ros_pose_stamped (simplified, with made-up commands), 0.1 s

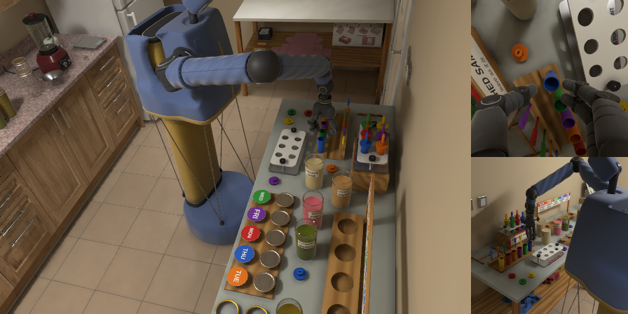R 681 39 144, -1 0 -100, -98 20 1, 44, tips 0 -34 176, 15 33 178, -15 33 178. Base. Camera 1188 -1379 1397, -44 59 -68, 86 50 -11
pose: {position: {x: 0.6806, y: 0.0390, z: 0.1442}, orientation: {x: 0.632, y: -0.775, z: -0.002, w: 0.003}}
gripper: {position: 0.0444}
thumb: {thumb_x: 0.0000, thumb_y: -0.0342, thumb_z: 0.1759}
index: {index_x: 0.0152, index_y: 0.0326, index_z: 0.1777}
middle: {middle_x: -0.0152, middle_y: 0.0328, middle_z: 0.1780}
base: {forward: 0.0000, left: 0.0000, turn_left: 0.000}

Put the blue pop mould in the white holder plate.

pose: {position: {x: 0.6794, y: 0.0388, z: 0.1341}, orientation: {x: 0.632, y: -0.775, z: -0.002, w: 0.003}}
gripper: {position: 0.0449}
thumb: {thumb_x: 0.0000, thumb_y: -0.0340, thumb_z: 0.1759}
index: {index_x: 0.0152, index_y: 0.0327, index_z: 0.1776}
middle: {middle_x: -0.0152, middle_y: 0.0329, middle_z: 0.1779}
